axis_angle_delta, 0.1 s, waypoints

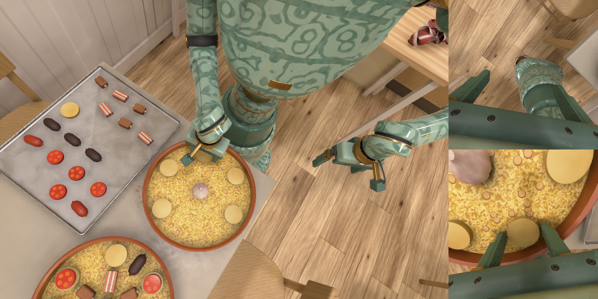R 298 -161 810, 0 1 -100, -30 -95 -1, 61. L 301 217 890, 0 -1 -100, 0 -100 1, 110. Base. Camera 554 -181 1518, -36 10 -93, -12 98 15

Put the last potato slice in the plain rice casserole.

right position: -0.9 -4.2 4.2; rotation: -0.78 0.63 -0.05 0.5
left position: 0.0 0.0 0.0; rotation: 0.81 -0.57 0.11 0.4
base: 0.0 0.0 0.0
